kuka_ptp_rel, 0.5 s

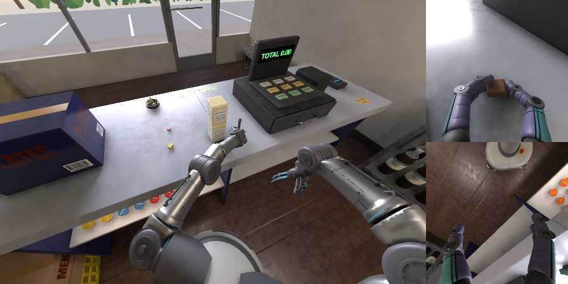R joints 152 20 37 94 -32 -76 -53, 330 -130 99, 0 0 -100, 0 100 0, 83, tips 0 -50 96, 8 49 97, -8 49 97. L joints 105 -8 19 32 112 33 -32, 605 116 15, 81 19 -56, 17 -98 -8, 18, tips 0 16 96, 8 -9 95, -8 -17 97. Torso joints 188. Camera 51 29 563, 59 25 -77, 39 -92 0

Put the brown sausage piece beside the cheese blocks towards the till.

R: PTP_REL {A1 0.04, A2 0.05, A3 -0.02, A4 0.07, A5 -0.01, A6 0.02, A7 0.00}
L: PTP_REL {A1 -0.30, A2 -0.11, A3 0.25, A4 -0.69, A5 0.18, A6 0.28, A7 -0.53}
L: GRIP(35.3)
L: SET_thumb({thumb_x 0.0, thumb_y 6.4, thumb_z 0.1})
L: SET_index({index_x 0.0, index_y -16.7, index_z 0.3})
L: SET_middle({middle_x 0.0, middle_y -7.0, middle_z 0.2})
